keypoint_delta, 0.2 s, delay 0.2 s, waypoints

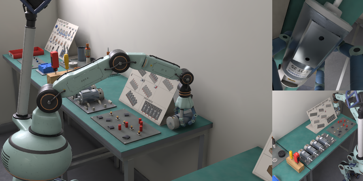R 256 894 1840, 3 100 -4, 55 -5 -83, 59, tips 0 -58 146, 19 20 143, -19 20 143. Base. Camera 1722, 0 36 93, 100 0 0

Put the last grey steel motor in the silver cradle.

R500480490511499483489501517t500538493i481480487m519480487 B500500500
